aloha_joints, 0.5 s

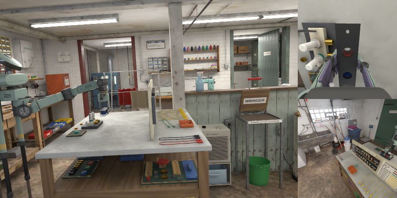R joints -30 106 85 56 80 103 67, 865 12 976, -1 0 -100, 100 -8 -1, 41. Torso joints 617. Base. Camera 1144 -1887 1316, 5 99 -13, 100 -6 -6
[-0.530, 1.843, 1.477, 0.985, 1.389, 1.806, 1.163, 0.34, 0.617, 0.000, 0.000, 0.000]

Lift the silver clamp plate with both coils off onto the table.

[-0.556, 1.725, 1.539, 1.070, 1.455, 1.673, 1.130, 0.28, 0.618, 0.000, 0.000, 0.000]
